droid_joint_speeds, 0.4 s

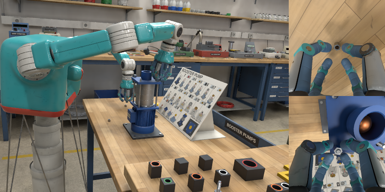R joints 109 31 -81 61 119 -97 -6, 514 -61 270, -17 8 -98, 50 87 -1, 22, tips 0 -17 123, 17 0 123, 0 18 124, -17 0 123. L joints 75 81 -88 125 -97 68 -16, 371 324 44, 0 0 -100, 23 -97 0, 28, tips 0 20 123, 21 0 123, 0 -21 123, -21 0 123. Torso joints 350. Base. Camera 387 -1174 498, 6 96 -27, 100 -4 7

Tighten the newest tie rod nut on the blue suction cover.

[-0.13, -0.03, 0.26, -0.01, -0.22, -0.13, -2.15, 0.83, 0.000, 0.000, 0.000, 0.000, 0.000, 0.000, 0.000, 0.000, 0.000, 0.000, 0.000, 0.000, -0.01, -0.01, 0.00, -0.01, -0.01, 0.00, 0.00, 0.78, 0.000, 0.000, 0.000, 0.000, 0.000, 0.000, 0.000, 0.000, 0.000, 0.000, 0.000, 0.000, 0.003, 0.000, 0.000, 0.000]
